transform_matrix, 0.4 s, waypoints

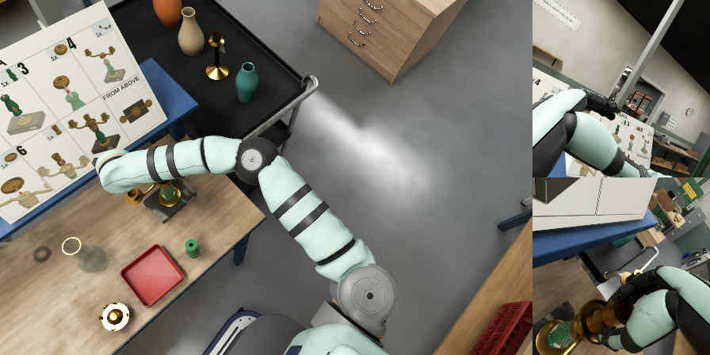R 573 -234 1077, -1 1 -100, 3 -100 -1, 32, tips 12 17 105, 20 62 105, 6 61 105. L 433 229 1434, -3 -100 -6, -96 4 -27, 81, tips 13 10 103, 18 -89 104, 3 -89 105. Base. Camera 188 -22 1952, 17 -39 -91, -80 -59 11
right matrix: 0.999 0.034 -0.011 0.573 0.034 -0.999 0.006 -0.234 -0.011 -0.007 -1.000 1.077; gripper: 0.032; thumb: 0.012 0.017 0.105; index: 0.020 0.062 0.105; middle: 0.006 0.061 0.105
left matrix: -0.272 -0.962 -0.026 0.433 -0.054 0.042 -0.998 0.229 0.961 -0.270 -0.063 1.434; gripper: 0.081; thumb: 0.013 0.010 0.103; index: 0.018 -0.089 0.104; middle: 0.003 -0.089 0.105
base: 0.000 0.000 0.000

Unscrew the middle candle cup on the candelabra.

right matrix: 0.994 -0.114 -0.002 0.575 -0.114 -0.994 0.002 -0.235 -0.003 -0.002 -1.000 1.083; index: 0.021 0.062 0.105
left matrix: -0.272 -0.962 -0.026 0.432 -0.054 0.042 -0.998 0.230 0.961 -0.270 -0.063 1.434
